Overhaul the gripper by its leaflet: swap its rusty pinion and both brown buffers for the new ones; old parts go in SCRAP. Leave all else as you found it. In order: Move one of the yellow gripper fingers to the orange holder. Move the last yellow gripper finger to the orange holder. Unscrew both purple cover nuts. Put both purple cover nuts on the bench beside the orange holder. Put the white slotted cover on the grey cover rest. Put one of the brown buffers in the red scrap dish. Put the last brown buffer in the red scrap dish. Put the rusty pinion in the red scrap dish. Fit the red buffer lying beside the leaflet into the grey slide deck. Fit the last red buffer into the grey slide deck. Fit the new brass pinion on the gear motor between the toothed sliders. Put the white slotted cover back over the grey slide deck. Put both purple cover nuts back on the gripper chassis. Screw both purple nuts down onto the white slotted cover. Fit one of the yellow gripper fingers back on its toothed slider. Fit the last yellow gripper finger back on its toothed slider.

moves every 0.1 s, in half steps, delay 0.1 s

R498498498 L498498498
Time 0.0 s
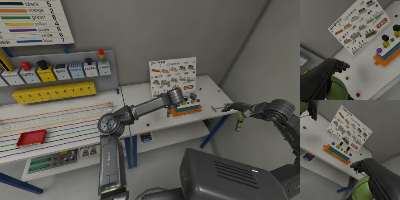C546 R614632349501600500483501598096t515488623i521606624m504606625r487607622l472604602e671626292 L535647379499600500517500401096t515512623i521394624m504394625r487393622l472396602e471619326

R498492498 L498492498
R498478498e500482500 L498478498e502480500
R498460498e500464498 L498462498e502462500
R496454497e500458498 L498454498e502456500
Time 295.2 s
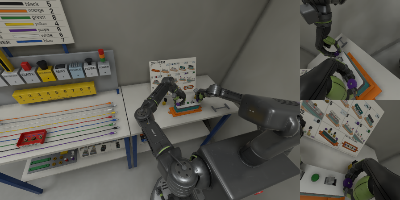C546 R607678426500600500507500600018t515530624i524564625m506563625r490543556l478542551e679641381 L566678416501600499401501489018t515472624i524439625m506439625r490457556l478458551e506639353

Rt501519494i499491498m500492497 L498498500502498500500t500480494i498510497m500510496
R498498498500492500500t500506498i500497499m500497499 L498498500502492500500t500493499i499503499m500503499
R498498498500460500500t500499500i500501500m500501500e528488486 L498498500500460500500t500501500i500499500m500499500e468494485
R500498498500428498500t500497500i500503500m500503500 L498498500500426500500t500503500i500497500m500497500
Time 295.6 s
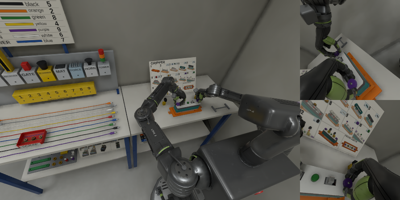C546 R607678426500600500505500600019t515530624i524564625m506564625r490543556l478542551e680641381 L566678416501600500401501487019t515472625i524439625m506438626r490457556l478458551e505639352

R500498498500414500500 L496498499500414500500t500503500i500496500m500496500
R500498498498414500500e542484474 L498498498500416500500
R500496498498416500500i499500500 L500496498500418500500t500501500e483488491
R498496498500414502500t500499500r500499501l500499501 L499496496500416500500i500499500m500498500r500501501l500501501
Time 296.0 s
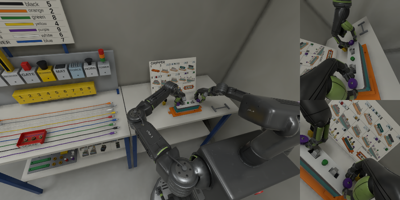C546 R607679426501600500450500586025t515527624i524567625m506566625r490543556l478542551e690637375 L566678416500600499424500435026t515476625i524434625m506435626r490457556l478458551e495635348

R498498498500414502500r500499502 L499498496500414500500t500499500i500499500r500500503
R498498498498414502500 L500498498500414500500i500499500r500501504l501502505
R498498498498412502500r500500502l500500502 L500496498500412500500t500498500i500499500r500503505l501501504
R498496498500410500500r500500502 L498496498500410500500r500502506l501501506
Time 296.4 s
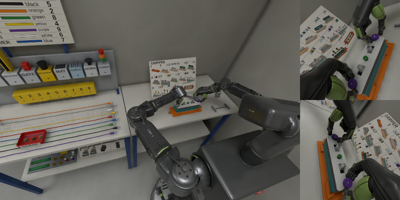C546 R607678426501600500408501539026t515526624i523567625m506566625r490542558l478541552e691637375 L566678416501600499478499402027t515475625i524433625m506433626r490457559l478460552e497634349

R497496495500402500500i501500500 L498498498498402500500e572496535
R497496495500396500500r500499502l501500501 L498500498498396502500r500500502l501501503
R498496498500426500500m500501500r500500502l501499502 L499498496500426502500r500500502
R498496498500470500500r500498503l501498503 L499498496500470502500l500500501
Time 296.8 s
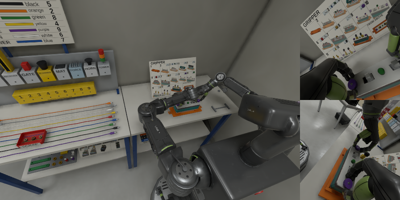C546 R607678426500600500405500469026t515526624i524567625m506567625r490541560l478541554e678639382 L566678416501600500548499412027t514475625i524433625m506433626r490459564l479461558e511634355

Rr500499503 Lr500500501
Ri500501500r500499503l500499502 Lt501499499
Rl500500502
Rr500500502
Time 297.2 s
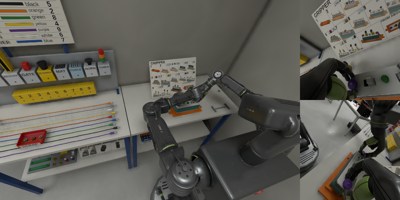C546 R607678426500600500410500456027t515526624i524567625m506567625r490540563l479539557e675638384 L566678416501600500559500419027t515474625i524433625m506433626r490460565l478461559e514634357

Rt500505500i500495500m500495500r500500502l500500502 Li500505500m500506500r500500501
L498500498498500498500t500501500
R498498498500502498500 Li500505500m500506500
Rt500502500i499499500m500499500 L499500496498500500500i500505500m500501499
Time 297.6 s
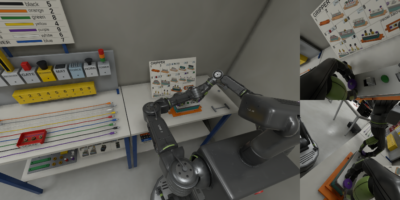C546 R607678426500600500410500457022t515528625i524564625m506564626r490540566l478539559e675638384 L566678416501600499559499419023t515475624i524437625m506437626r490460566l478461559e514634357

R498498498502512500500t501512497i499495499m500495498r500500498l501501499e513492496 L501498496500512500500i500503500
R498500498502536500500t502522493i498490497m500491496r500500497l501501497 L500498498500538500500t500492499i499504499m500505498r500500499
R500500498502558500500t503527490i498488496m500489495 L500498498500558498500t501483496i498508497m500510497r500500497l501500498e452496483
R498498498502568500500t503525491r500500497l501500497 L499498496500566498500t502475492i498512495m500513495
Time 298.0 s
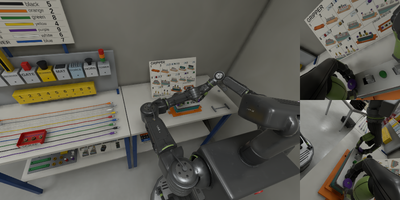C546 R607678427501600501403501474019t515529624i524563625m506563625r490540564l479540557e678637382 L566679416501600498543498410021t515474624i524438626m506438625r490460566l478461559e511634356

R498498498500560500500t503525491i498487496m499488495r500500497l500500498 L499496496502558498500i498512495r500500497l501500497
R498498498500532502500l500500498 L498496498502532498500t502476492i498514495m499514494r500500497
Rr500500497l500500498 Ll501500498
Lr500500497l500500498
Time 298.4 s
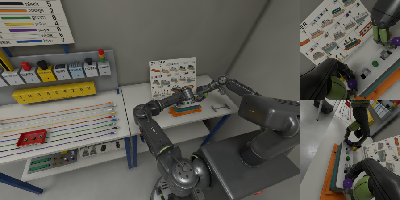C546 R607678426500600501400500507018t514530624i525563625m505563625r490540561l479540555e687637378 L566679416501600499511499401018t516472624i524439625m506439625r490460562l479461556e502634352

Rr500501497l500501498 L498496498500500500500t501476492l500500498
hold
Lr500499497l500499498
Rr499501499l500501498
hold
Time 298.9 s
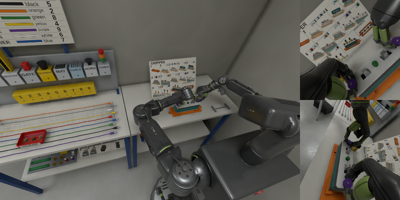C546 R607678426500600501400500507018t514530624i525563625m505563625r490541558l479541552e687637378 L566678416501600499511499401018t516473624i524439625m505440625r490459559l479460553e502634352

L499496496r500499498l500499498
Rr500501499
hold
Lt500476492r499498499l500499500
hold
R498498498500502500500 L499496496500502500500
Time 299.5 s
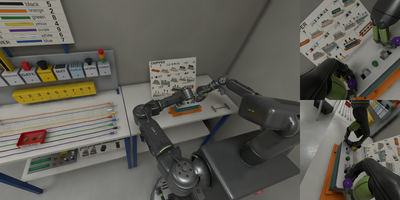C546 R607678426500600501400500507018t514530624i525563625m505563625r490542556l478541551e687637378 L566678416501600499511499401018t516472624i524439625m505440625r490457556l478458551e502634352

R498498498502524500500 L499496496500524500500
R498498498502552498500 L499496496500552498500
R498498498502566498500 L499496496500566498500e464496481
R498498500502568500500 L498496498500568498500
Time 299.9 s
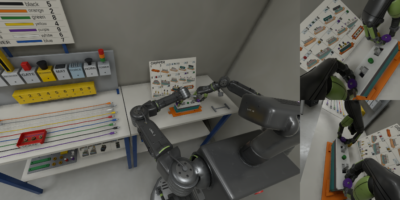C546 R607678426501600501405501532018t514530624i525563625m505563625r490542556l478541551e689637376 L566678416501600498486498401018t515472624i524439625m505440625r490457556l478458551e499634350

R498498500502546502500 L498496498502546498500
R498498500500520502500 L498496498502520498500
Rt505526491m500489496r500501499
Ri497487495
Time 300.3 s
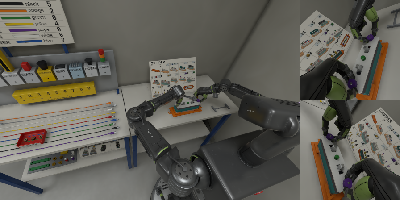C546 R607678426500600501418500557018t514530624i525562625m505563625r490542556l478541551e692636374 L566678416501600499460499408018t515472624i524439625m505440625r490457556l478458551e495634348

R498498500500502500500 L498496498500502500500
R498498500502524498500 L498496498500524500500
R498500500502548498500 L498496498500550498500
R498498500502542500500 L498496498500542498500
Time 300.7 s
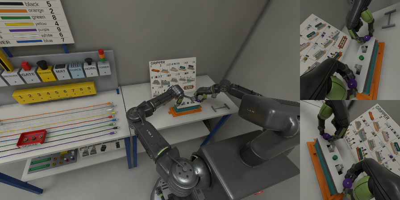C546 R607678426501600501425500566018t514529624i525562625m505562625r490543556l478541551e692636374 L566678416501600499449499414018t515472624i524439625m505440625r490457556l478458551e495634347

R498498500500520500500
L498496498500504500500
R498498500500500500500
Rt507526490m500491496
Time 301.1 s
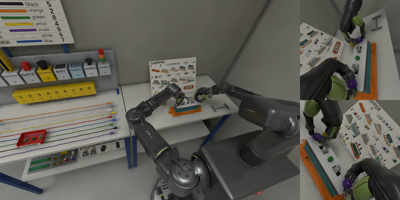C546 R607678426501600501435500576018t513529624i525562625m505561625r490543556l478541551e691636374 L566678416501600499438499422018t515472624i524439625m505440625r490457556l478458551e495635347

R498498498500502500500 L498496498500502500500
R498498498500524500500e491494507 L498496498500524500500
R498498500500548500500 L498496498500550498500
R496498499500542500500 L498496498502542498500t499476492
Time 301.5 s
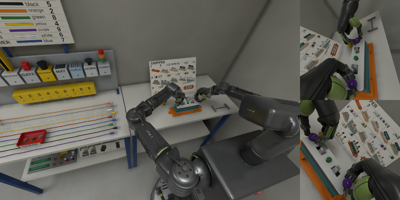C546 R607678426500600501441499580018t513530624i525563625m505561625r490543556l478541551e691635375 L566678416501600498432499427018t515472624i524439625m505440625r490457556l478458551e495635347

R496498497500520500500 L498496498502518498500
hold
Rt509526490i497486495
R496498499500502500500 L498496498500502500500t499480493i498511496m501512494
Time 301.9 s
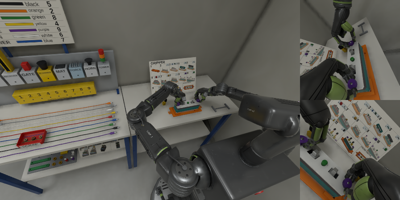C546 R607678426500600501457499590017t512530624i525563625m505561625r490543556l478541551e689636376 L566678416501600499419500441018t515472624i524439625m505440625r490457556l478458551e496637348

R496498497500522500500 L498498498500524500500t499491498i499505499m500505498
R496498497500548500500 L499498496500550500500t500501500i500499500m500499500
R496498499500544500500t510526491 L499496496500542498500t500502500i500497500m499497500
L498498498500518498500t499504500i500496500m500496500
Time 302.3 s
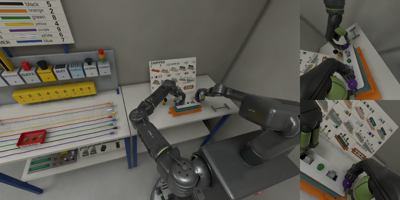C546 R607678426500600501477499597018t513529624i525562625m505562625r490543556l478541551e687636378 L566678416501600499408500460021t516474624i524437626m505439626r490457556l478458551e498638349

hold
Lt500501500
Lt500499500i500498500m500497500r500501502l500501501
Lt500498500m501497500r500502506l501502505
Lr500501504l500501503
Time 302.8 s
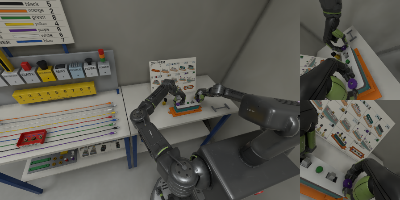C546 R607678426500600501481499598018t516529624i525561625m505562625r490543556l478541551e685637379 L566678416502600499407501464027t515476624i524433626m505435626r490457556l478458551e500638350

L498500498r501503504l501501505
Lr501502504l501501504
Lt500499500
Lr500500502l500501502
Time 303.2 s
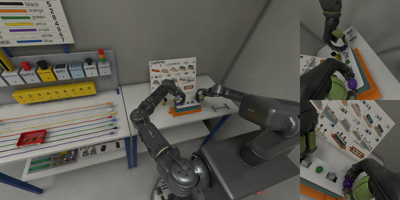C546 R607678426500600501481499598018t516529624i525561625m505562625r490543556l478541551e685637379 L566678416502600499407501464028t515475624i524432626m506432626r490460562l479460557e500639350

Rt505528490i497488496 Lr499500501l500500501
Lt500495500i499507499m500506499r499499502l500500501
R500498498500502498500
L498498498500502500500t500501500i500507500m500505500
R500498500500502500500 Lt500498500i500502500m500501500
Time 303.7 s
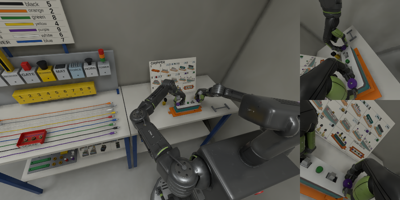C546 R607678426500600501481499598018t515529624i524562625m505562625r490543556l478541551e685637379 L566678416501600499407501463022t515473625i524436626m506436625r490460566l479461559e500639350

R500498500500506500500 L498498498500504500500t501487497i499506498m500504498r500500499l500500499
R500498500500514500500 L498498498500512500500t502477493i498510496m500508496r500500497l501500497
R500498500500518500500 L498498498500518500500t502473490i498513495m500511495
R500498500500520500500 L500498498500520500500t502475491r500500497
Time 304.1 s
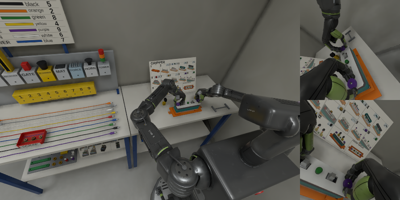C546 R607678426500600501484499599018t515529624i524561625m505562625r490543556l478541551e684637379 L566678416501600499406501467020t515472625i524437626m506437625r490460565l478461559e501639350

R500498500500518498500 L500498498500518500500t502475491i497514495m499512495r500500497l501500498
R500498500498512498500 Ll501500498
L500496498r500500497l500500498
R500498498500502500500 Lm500510496r500499497l500500498
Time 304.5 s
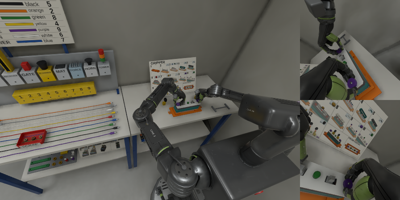C546 R607678426501600501497499600018t514529624i524561625m505562625r490543556l478541551e681638381 L566679416501600498402501479018t517471624i524437625m506438624r490460561l479461555e503639351

hold
Lt500475491r500499497l500499498
hold
hold
L500496498r500499499l500499499
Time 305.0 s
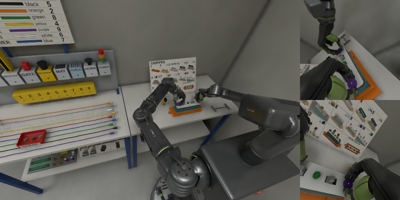C546 R607678426500600501498499600018t514529624i524561625m505563625r490543556l478541551e682638381 L566678416501600498402501479018t516471624i523437625m506438625r490459557l478460552e504639352

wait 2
Rt505517495i498493497m500494497 L502496498500514498500r500499499l500499499
Rt501503500i500499500m500499500 L502496498500528498500
Rt500498500i500502500m500502500 L502496498500532500500
Rt500496500i500504500m500504500 L503496496502530500500
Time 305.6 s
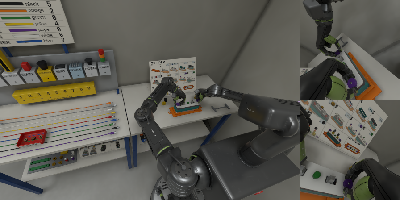C546 R607678426501600501498499600019t514529624i524562625m505563625r490543556l478541551e681638381 L566678416501600498401501489018t517471624i523437625m506439624r490458556l478458551e506639353

Ri500504500 L501496496502520498500t497475491r499499500
Rm500502500
Rr500500501l500500501 L501496496500502500500
Rt501500500i500501500r500498504l500499503
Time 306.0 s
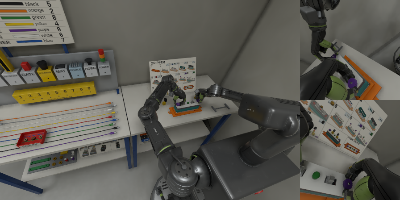C546 R607679427501600501498499600027t514525624i524566625m505567625r490543556l478541551e682638381 L566678416502600499400502503018t517471624i523437625m506439624r490457556l478458551e510638354

Rt501501500m501501500r500497505l501497504
Rt501501500r500498506l501498505
Ri499501500
R499496496l500500502 Lt496475491i499513496
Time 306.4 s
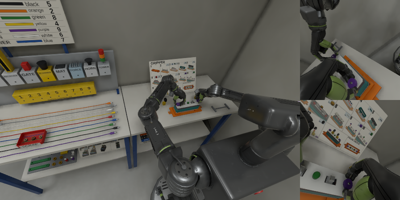C546 R607679426501600501498499600027t514525624i524567625m506567625r490540561l479539555e682638381 L566678416501600499400501503018t517471624i523437625m506439624r489457556l478458551e510638354

Rr500500502l500500502
Rr500500502
Rr500500502
Rr500500502l501500502
